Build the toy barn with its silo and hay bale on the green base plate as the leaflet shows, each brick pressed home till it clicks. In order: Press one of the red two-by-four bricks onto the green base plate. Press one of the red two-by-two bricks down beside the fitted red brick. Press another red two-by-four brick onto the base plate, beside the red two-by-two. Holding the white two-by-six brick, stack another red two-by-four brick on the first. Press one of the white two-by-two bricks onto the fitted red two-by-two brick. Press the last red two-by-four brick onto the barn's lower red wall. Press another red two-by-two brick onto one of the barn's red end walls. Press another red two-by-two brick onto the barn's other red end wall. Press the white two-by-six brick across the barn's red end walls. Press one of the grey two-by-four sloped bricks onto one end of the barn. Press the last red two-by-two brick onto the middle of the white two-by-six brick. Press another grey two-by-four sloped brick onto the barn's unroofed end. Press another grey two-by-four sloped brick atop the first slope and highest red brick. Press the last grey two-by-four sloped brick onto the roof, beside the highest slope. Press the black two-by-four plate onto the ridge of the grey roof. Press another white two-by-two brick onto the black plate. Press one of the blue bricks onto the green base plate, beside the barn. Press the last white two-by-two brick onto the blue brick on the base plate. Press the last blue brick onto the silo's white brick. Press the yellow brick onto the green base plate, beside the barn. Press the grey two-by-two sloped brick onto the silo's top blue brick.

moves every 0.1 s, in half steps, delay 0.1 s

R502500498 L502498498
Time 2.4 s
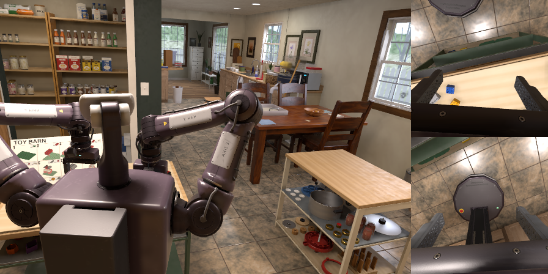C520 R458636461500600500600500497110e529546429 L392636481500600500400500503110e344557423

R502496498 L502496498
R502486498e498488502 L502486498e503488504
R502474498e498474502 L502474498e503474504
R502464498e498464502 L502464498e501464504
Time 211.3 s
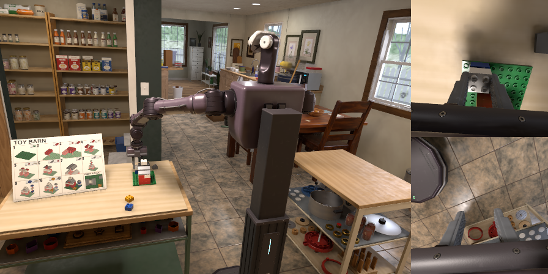C520 R587673674500600500503500600043e647577639 L409688617500600500597500526031e444582562

L504502497
L504502497
L504504497
L504508497
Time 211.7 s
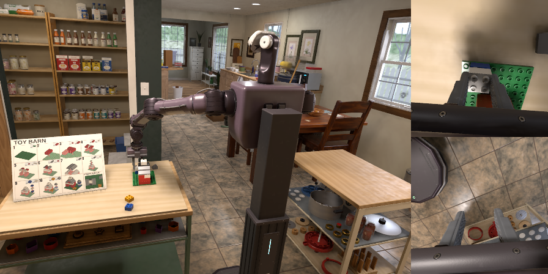C520 R587672673500600500503500600043e647577639 L409689617500600500597500526031e444582562

L504514497
L504518497
L504516497
L504516497
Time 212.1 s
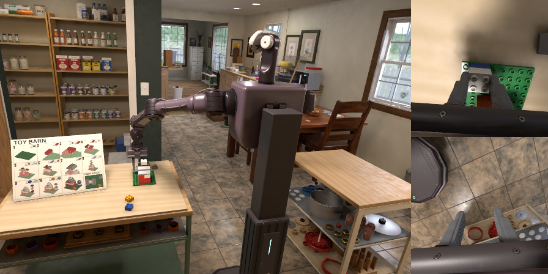C520 R588673673500600500503500600043e647577639 L409690617500600500597500526031e445583563

hold
hold
L504508497
L504500497500500500514
hold
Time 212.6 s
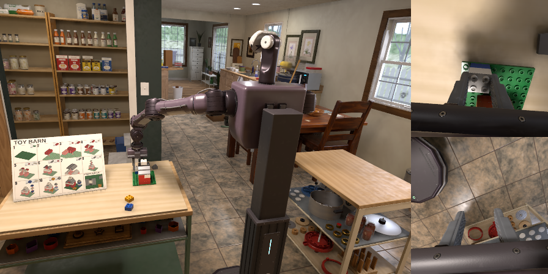C520 R587673673500600500503500600043e647577639 L409690617500600500597500526031e445583562

L504498497
hold
hold
hold
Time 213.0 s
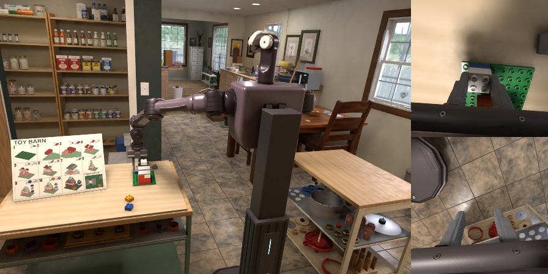C520 R587673674500600500503500600043e647577639 L409690617500600500597500526045e445583562

L504494497
L504472497
L504446499500500500506
L502416498
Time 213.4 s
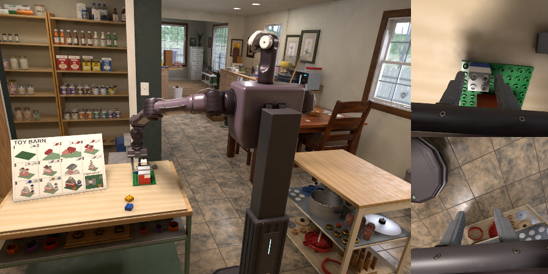C520 R587673674500600500503500600043e648577639 L409686617500600500597500526050e443580560

L503394495
L505386483500496500500
L509392466500488500500
L509426432500474500500
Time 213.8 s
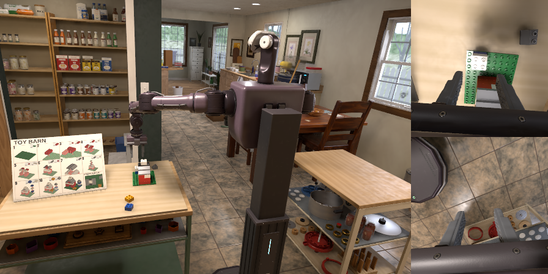C520 R587673674500600500503500600043e648577639 L410663615500600500596500529051e440571548

L512468401500464500500
L516504386498458498500
L515526384498456498500
L516536388500458500500
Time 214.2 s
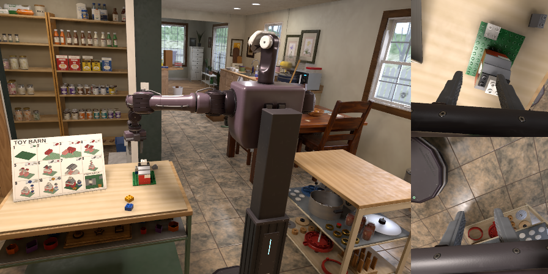C520 R587672673500600500503500600043e647577639 L412658594500600500584500554051e440568526

L516538390500458500500
L516538388500458500500
L514536386500458500500
L514536386502458500500
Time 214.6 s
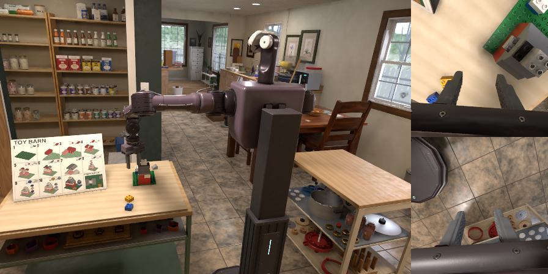C520 R587673674500600500503500600043e647577639 L415667569499600500562501578051e446563508

L516536388502458500500e531486442
L516536390500458500500e530490450
L515538392500458500500e529490457
L513544394500462500500e526494463
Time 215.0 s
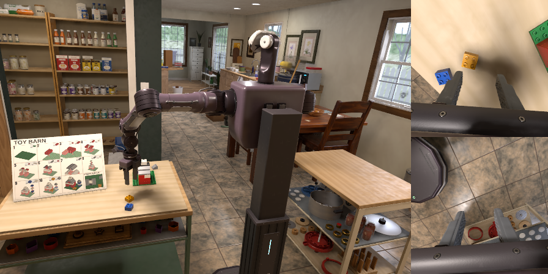C520 R587673673500600500503500600043e647577639 L418676544500600500533500594051e453560495

L511550409500466500500
L508548438500478500500
L505540469500488500500
L502522489
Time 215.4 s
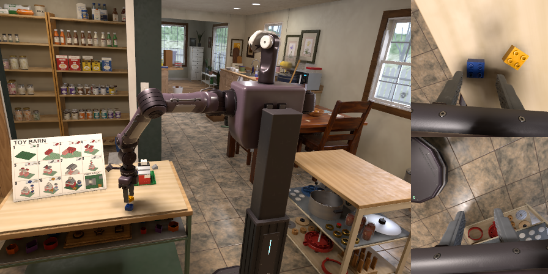C520 R587672673500600500503500600043e647577639 L419687527500600500512500599051e454561493

hold
hold
hold
L504514497
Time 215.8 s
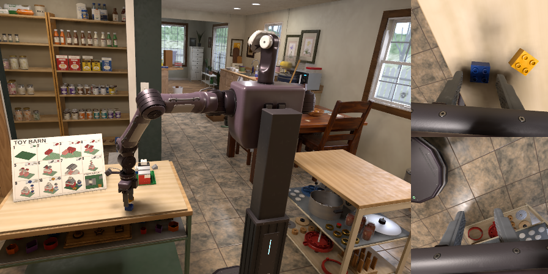C520 R587673674500600500503500600043e647577639 L419689527500600500511500599051e454561493

L504532499
L502532502
L502524500500500500460
L504512497500500500460
